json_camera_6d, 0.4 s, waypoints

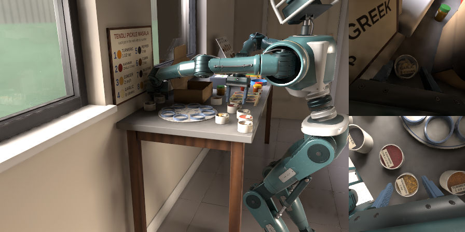R 308 -76 1529, -12 99 9, -82 -15 56, 76. L -79 -102 1670, 7 46 89, 100 -1 -7, 70. Base. Camera 431, -3 -95 -30
{"right": {"position": [0.308, -0.076, 1.529], "rotation": [-0.563, 0.008, -0.826, -0.817, -0.150, 0.556], "gripper": 0.076}, "left": {"position": [-0.079, -0.102, 1.670], "rotation": [0.025, -0.888, 0.459, 0.998, -0.008, -0.070], "gripper": 0.070}, "base": [0.000, 0.000, 0.000]}

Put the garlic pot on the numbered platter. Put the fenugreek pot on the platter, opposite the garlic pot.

{"right": {"position": [0.307, -0.076, 1.529], "rotation": [-0.557, -0.006, -0.831, -0.821, -0.149, 0.551], "gripper": 0.055}, "left": {"position": [-0.079, -0.102, 1.670], "rotation": [0.024, -0.888, 0.459, 0.998, -0.007, -0.065], "gripper": 0.055}, "base": [0.000, 0.000, -0.001]}
